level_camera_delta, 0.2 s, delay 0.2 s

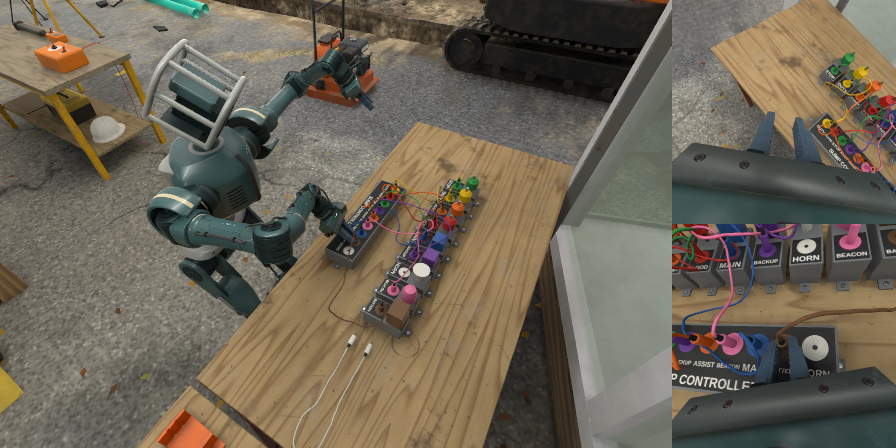R 15 918 772, 64 74 -21, -32 0 -95, 14. L 90 682 1201, 62 79 6, 10 -1 -99, 27. Base. Camera 988, -3 74 67, 100 4 0

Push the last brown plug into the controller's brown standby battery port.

R499503500501499504486 L502500500500500500500 B500500500
